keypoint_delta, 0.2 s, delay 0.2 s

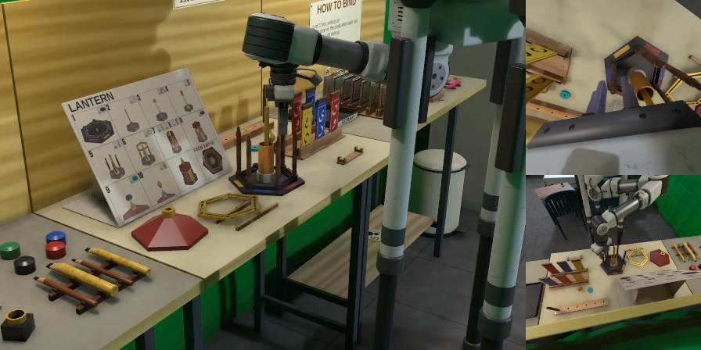R 52 549 1663, 0 100 0, 4 0 -100, 26. Base. Camera 677, 0 38 93, 100 0 0

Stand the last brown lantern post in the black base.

R497447514503500508502500492
